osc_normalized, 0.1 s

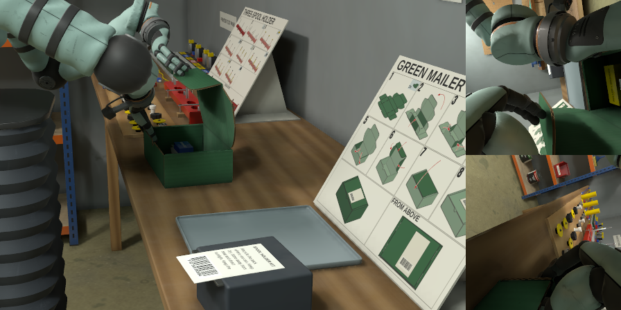R 362 103 45, 42 9 -90, -18 98 1, 4, tips 12 30 104, 17 46 105, 5 46 104. L 436 85 192, 70 -38 -61, 34 92 -18, 67, tips 12 0 105, 16 -78 106, 4 -80 106. Base. Camera 284 -1376 446, 16 94 -29, 99 -17 0

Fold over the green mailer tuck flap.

[-0.001, -0.004, 0.001, 0.000, 0.000, 0.000, 1.00, 0.000, 0.000, 0.000, 0.000, 0.000, 0.000, 0.000, 0.000, 0.000, -0.003, 0.004, 0.030, -0.140, 0.122, 0.012, -0.68, 0.000, 0.000, 0.000, 0.008, 0.000, -0.001, 0.000, 0.000, 0.000, 0.000, 0.000, 0.000]
